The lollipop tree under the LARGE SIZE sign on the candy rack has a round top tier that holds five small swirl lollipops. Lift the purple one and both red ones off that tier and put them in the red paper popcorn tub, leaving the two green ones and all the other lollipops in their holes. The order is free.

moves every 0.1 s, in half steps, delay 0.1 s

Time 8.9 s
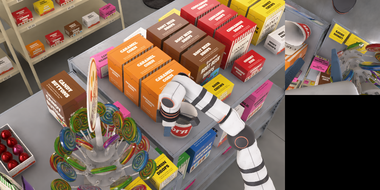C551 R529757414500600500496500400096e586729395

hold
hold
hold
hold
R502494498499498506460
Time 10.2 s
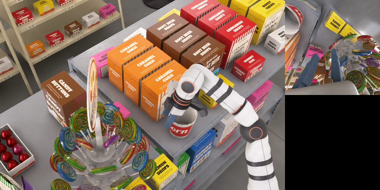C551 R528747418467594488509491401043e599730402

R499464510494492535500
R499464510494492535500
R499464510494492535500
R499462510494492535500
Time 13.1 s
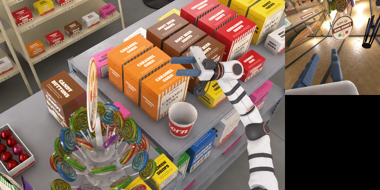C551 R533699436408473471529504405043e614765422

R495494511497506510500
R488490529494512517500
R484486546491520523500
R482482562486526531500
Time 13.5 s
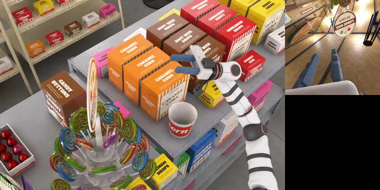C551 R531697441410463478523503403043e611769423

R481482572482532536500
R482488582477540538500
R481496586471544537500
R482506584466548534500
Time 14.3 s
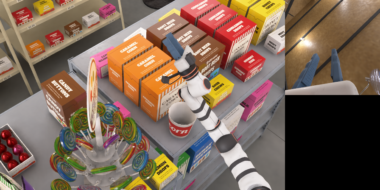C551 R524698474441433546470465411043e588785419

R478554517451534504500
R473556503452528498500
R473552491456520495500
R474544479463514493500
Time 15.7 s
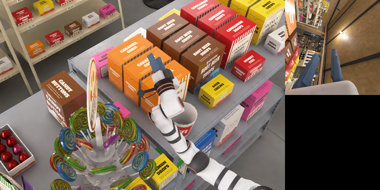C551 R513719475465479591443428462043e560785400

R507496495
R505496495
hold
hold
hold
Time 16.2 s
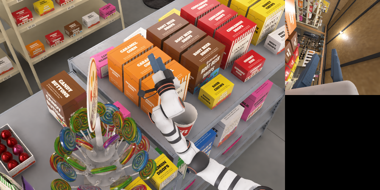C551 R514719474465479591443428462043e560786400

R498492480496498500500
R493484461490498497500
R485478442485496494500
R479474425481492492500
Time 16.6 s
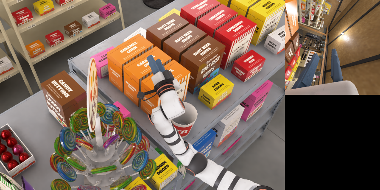C551 R512717470464484592442427465043e558784397

R478472413479488487500
R479472407480486483500
R479474405484482480500
R479478405487480476500
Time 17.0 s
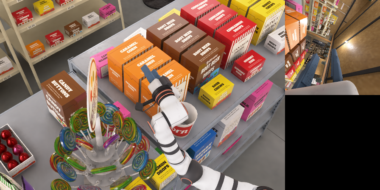C551 R506711447453505588436429470043e549769380

R481482409491478475500
R483484409495478475500
R483488411497478473500
R484490413499476474500
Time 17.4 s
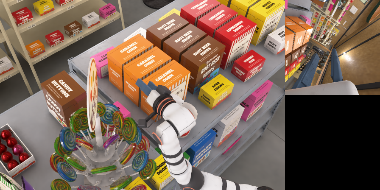C551 R501707428442519579428441462043e547759369

R484492415501476474500
R486494418503478476500
R484500415505476476500
R482502413505476476500
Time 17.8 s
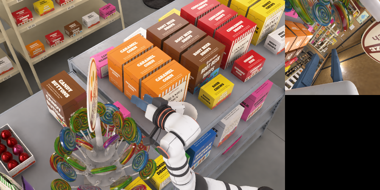C551 R498707409434530568427457448043e548754360

R480508413505476476500
R480512415507478479500
R483514427504484484500
R485514444501488488500
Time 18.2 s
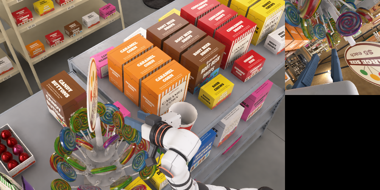C551 R493709392429539559430470435043e549751351

R492508469
hold
hold
hold
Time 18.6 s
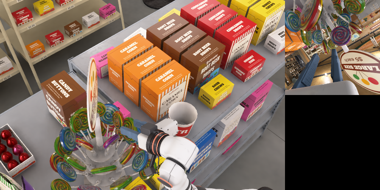C551 R491711388429540557431472433043e550751350

hold
hold
R493506507
R481514522
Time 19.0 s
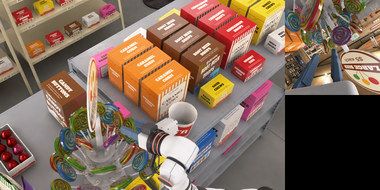C551 R491711389429540557431472433043e549752350

R472520531
R470520531
R473516525
R482512516
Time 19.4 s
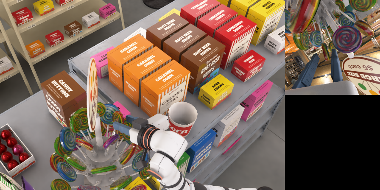C551 R484716396429541557431472433043e548754354

R495508511
R505506511
R511504509
R513504510
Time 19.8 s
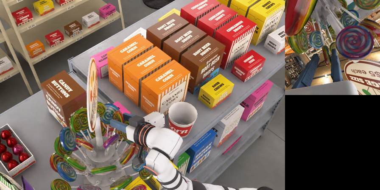C551 R483717399429540557431472433043e548756356

hold
hold
R502498496
hold
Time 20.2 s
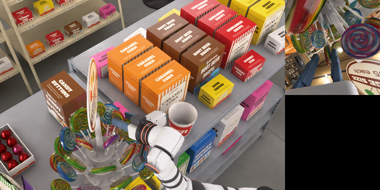C551 R484718400429540557431472433043e547757357

R504498497500500500465
hold
hold
hold
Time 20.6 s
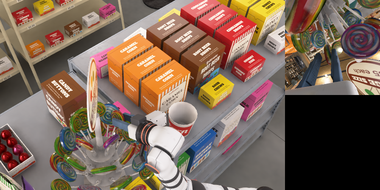C551 R484718400429540557431472433023e547756357

hold
hold
R502496496500500502495
R504486498500500502504
R508472501
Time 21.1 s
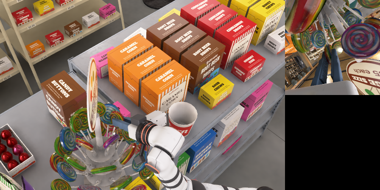C551 R484718400429540557431472433013e547756357

R514460502
R518452502
R523448511502502504500
R532448522501504506500
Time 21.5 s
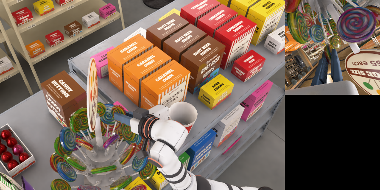C551 R486710401429540557431472434013e551748358

R544446538499506512500
R554442553498506516500
R563446564498506514500
R568454569499506510500
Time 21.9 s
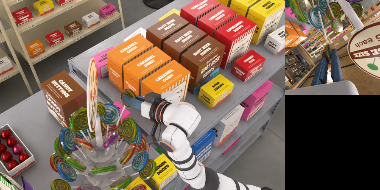C551 R496697412428534560431465437013e557738364

R572468569
R574484571500504498500
R574500573499504492500
R572514573497502488500
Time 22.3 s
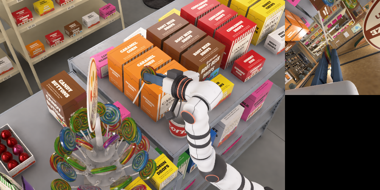C551 R510691427429533562430463439013e561735371

R574522571496500485500
R574528569494498485500
R574532567495496487500
R573534565495496487500
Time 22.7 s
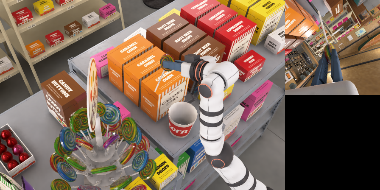C551 R526696443432542560427469439013e568732381

R571536563495496489500
R568536557495494491500
R559532547497496494500
R544524534498496496500
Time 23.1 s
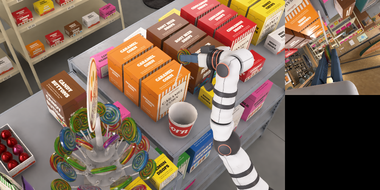C551 R543705460433551554428472437013e577733393

R522512515
hold
hold
hold
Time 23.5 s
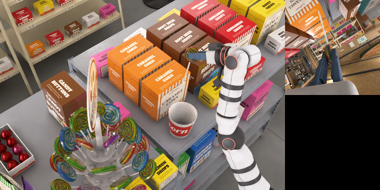C551 R547708464433552553428473436013e578733394

hold
hold
R500502498
hold
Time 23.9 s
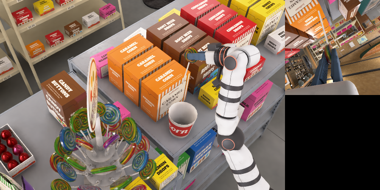C551 R547708464433552553428473436013e578733394

R498500496
hold
hold
hold
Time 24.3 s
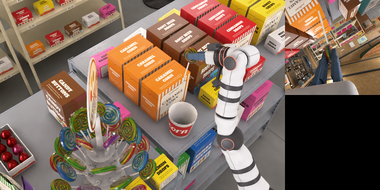C551 R547708463433552553428473436013e578733394

R502506496e504506500
R500514496e504514500
R500522496e504522500
R500528496e502530502
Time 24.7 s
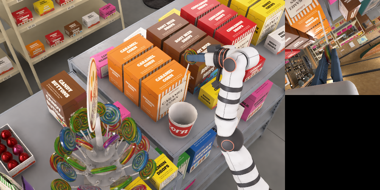C551 R547711463433552553428473436013e578736394

R500536496e502536502
R500544496e500544504
R500550496e495552505
R500550498e493554507
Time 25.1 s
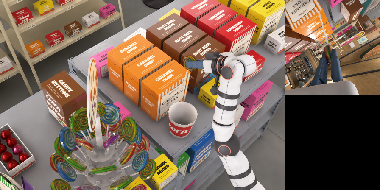C551 R547721463433552553428473436013e577747395

R500544498e498546504
R500538496e502538500
R501536494e504538500
R503538494e502540502
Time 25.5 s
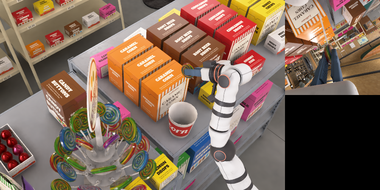C551 R547731464433552553428473436013e576756395

R500542496e500542502
R500542498e502544502
R500540498e504540500
R500540496e502540500
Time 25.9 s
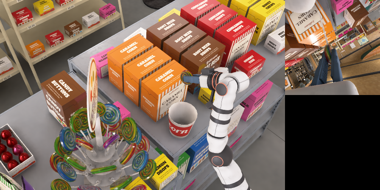C551 R547739464433552553428473436013e576764395

R501538494e502540500
R500540496e500542502
R500540496e502540502
R500538496e504538500
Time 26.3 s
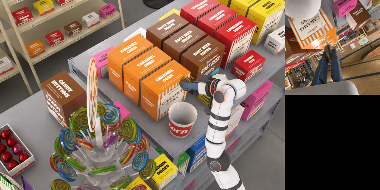C551 R547749464433552553428473436013e576775395

R502540496e502540500
R502538496e504540500
R500540498e502540502
R500538496e502538502
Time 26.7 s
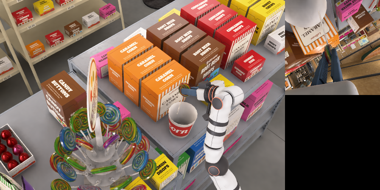C551 R547758464433552553428473436013e576784395

R500540496e502540502
R500540496e502540500
R500540498e502540500
R500538496e504538500
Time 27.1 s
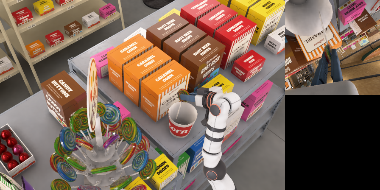C551 R547767464433552553428473436013e576793395

R500540496e502540500
R500540496e502542500
R500542498e502542502
R502542498e500544502
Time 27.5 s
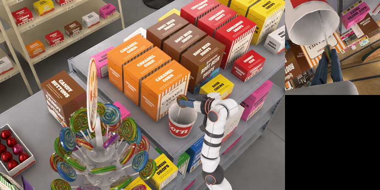C551 R547775463433552553428473436013e576800395

R502540498e500542502
R500536496e504536500
R500532496e508532497
R500526496e515524494
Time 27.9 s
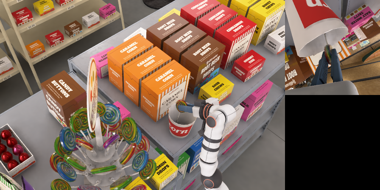C551 R547784464433552553428473436013e576809395

R500520496e511518495
R500512496e504514500
hold
hold
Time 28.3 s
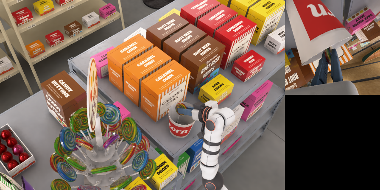C551 R547788463433552553428473436013e578813394

hold
hold
R502500498500500500517
hold
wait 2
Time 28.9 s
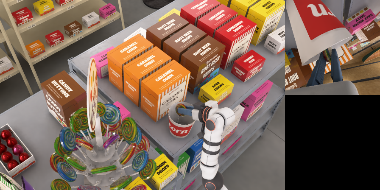C551 R547788464433552553428473436030e578813394

R505496493
R516488484
R525480477
R527478475
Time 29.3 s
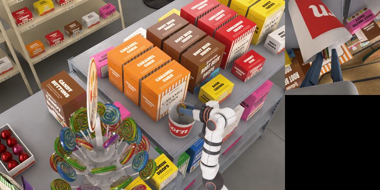C551 R549786462433552553428473436030e579811393

R521484480
R509494489
hold
hold
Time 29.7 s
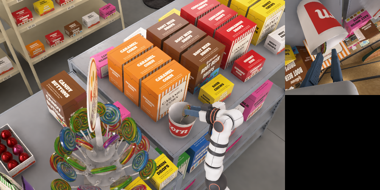C551 R553784459433552553428473436030e580810392

hold
hold
R500498498
R500492498e502492502
R500484498e500486502
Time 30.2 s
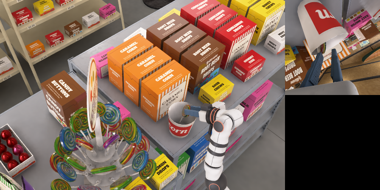C551 R553784459433552553428473436030e581810392

R500478496e500478502
R500470496e500472502
R500462498e500464502
R500456498e502458500
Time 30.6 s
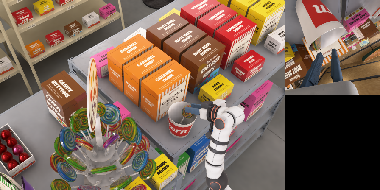C551 R553777459433552553428473436030e581802392

R500452498e510452497
R498448496e517446494
R500454496e508454497
R500460498e500462502
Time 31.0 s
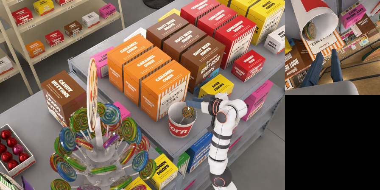C551 R553767459433552553428473436030e583791391

R500460500e500462504
R500456498e504458500
R500458496e500460502
R500458496e500460502
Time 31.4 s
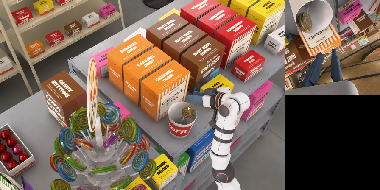C551 R553758459433552553428473436030e583782391

R500458498e504458500
R500458498e502460502
R500458496e500460502
R500460496e500460502
